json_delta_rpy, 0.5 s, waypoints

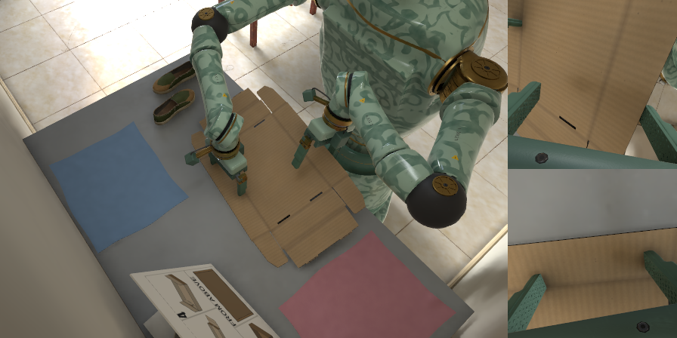R 548 -33 15, 0 0 -100, 2 -100 0, 110. L 370 91 99, 29 -2 -96, -95 8 -29, 110. Base. Camera 830 430 926, -33 -41 -85, -80 60 2

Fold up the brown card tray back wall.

{"right": {"position": {"x": -2.6, "y": -0.8, "z": -10.7}, "rotation": {"roll": -1.1, "pitch": 0.5, "yaw": 0.5}}, "left": {"position": {"x": 6.0, "y": 0.0, "z": 11.5}, "rotation": {"roll": -0.1, "pitch": 0.1, "yaw": 0.1}}, "base": {"forward": 0.2, "left": 0.0, "turn_left": 0.0}}
